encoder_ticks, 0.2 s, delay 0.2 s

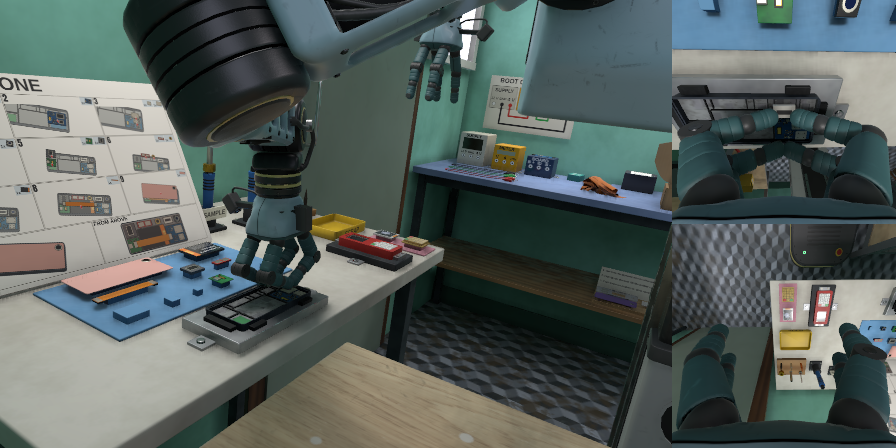R joints -9 126 16 130 122 -72 -47, 355 -270 1122, 0 0 -100, 0 100 0, 112, tips 19 -66 131, 19 66 131, -19 66 131, -19 -66 131. L joints 49 46 -80 110 -118 81 -27, 366 148 844, -9 -3 -100, 1 -100 3, 9, tips 19 13 109, 19 -13 109, -19 -6 108, -19 6 108. Torso joints 775. Base. Camera -9 659 1119, 49 -83 -26, -84 -53 11
1949,3482,2235,3529,3431,1232,1514,112,19,-66,131,19,66,131,-19,66,131,-19,-66,131,2602,2570,1140,3297,702,2973,1746,9,19,13,109,19,-13,109,-19,-6,108,-19,6,108,775,0,0,2048

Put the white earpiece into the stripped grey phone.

1949,3482,2234,3530,3431,1232,1514,112,19,-66,131,19,66,131,-19,66,131,-19,-66,131,2599,2568,1139,3291,700,2967,1747,0,19,10,107,19,-8,106,-19,-3,106,-19,4,106,775,0,0,2048
